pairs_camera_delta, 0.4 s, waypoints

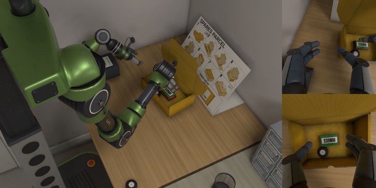R 136 -55 1666, 32 41 85, 55 65 -52, 87, tips 0 -53 145, 12 51 147, -12 51 146. L -18 -179 1705, 56 18 81, 55 65 -52, 45, tips 0 31 145, 12 -32 147, -12 -31 147. Base. Camera 2121, 0 -63 -78

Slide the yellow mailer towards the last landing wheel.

R: position x=+0 y=-11 z=-13 rotation rx=+1.7 ry=+2.1 rz=-1.7 grip=+4 thumb thumb_x=+0 thumb_y=-2 thumb_z=+0 index index_x=+0 index_y=+2 index_z=+0 middle middle_x=+0 middle_y=+2 middle_z=+0 | L: position x=+5 y=+10 z=-4 rotation rx=-0.1 ry=+0.1 rz=+0.0 grip=-16 thumb thumb_x=+0 thumb_y=-10 thumb_z=-2 index index_x=+0 index_y=+9 index_z=-1 middle middle_x=+0 middle_y=+9 middle_z=-2 | base forward=+0 left=+0 turn_left=+0.0
